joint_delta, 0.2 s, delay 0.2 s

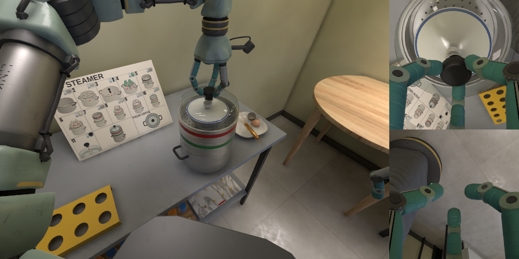R joints 127 71 -113 128 -111 114 -52, 349 -346 217, 0 0 -100, -36 -93 0, 30, tips 0 -23 146, 20 12 146, -20 12 146. L joints 121 16 -109 74 -94 108 -113, 544 78 304, 0 0 -100, -67 -75 0, 31, tips 0 23 145, 13 -16 144, -26 -8 146. Torso joints 380. Base. Head 14 44. Camera 104 16 569, 70 17 -70, 24 -97 0

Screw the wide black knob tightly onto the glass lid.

R501501500501500501500501t500500500i500500500m500500500 L502500500503500501510485t500474487i475522480m539515478 B500500500
